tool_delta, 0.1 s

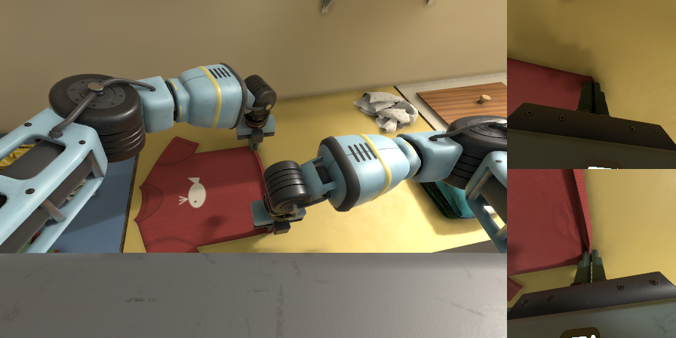R 48 504 141, -4 100 -4, 98 5 18, 4. L 0 503 404, -5 100 5, 98 4 18, 4. Base. Head 0 58. Camera 518, 0 85 53, 100 0 0

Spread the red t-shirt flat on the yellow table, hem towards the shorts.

R500499501500499500501 L500499501500500500502 B500500500
